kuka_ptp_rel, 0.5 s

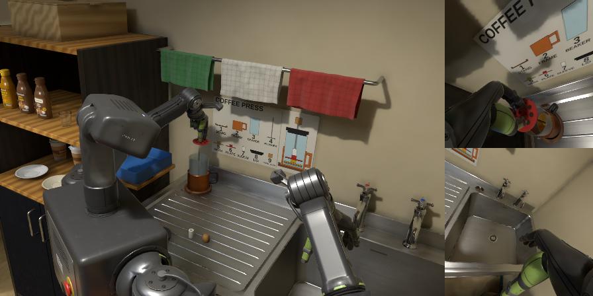R joints 88 59 -52 122 -105 102 -125, 438 -242 287, 0 0 -100, 100 0 0, 96, tips 15 -12 123, 21 106 124, 4 106 125, -13 107 122, -28 104 102. L joints 91 53 -63 54 50 -83 39, 609 548 245, 0 0 -100, -73 -69 0, 12, tips 15 -32 124, 24 -58 126, 6 -60 125, -10 -43 56, -22 -42 51. Torso joints 461. Base. Camera -173 -671 832, 54 74 -40, 82 -57 4

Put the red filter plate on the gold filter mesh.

L: PTP_REL {A1 -2.21, A2 1.16, A3 0.24, A4 0.43, A5 -0.15, A6 1.75, A7 0.77}
L: GRIP(0.0)
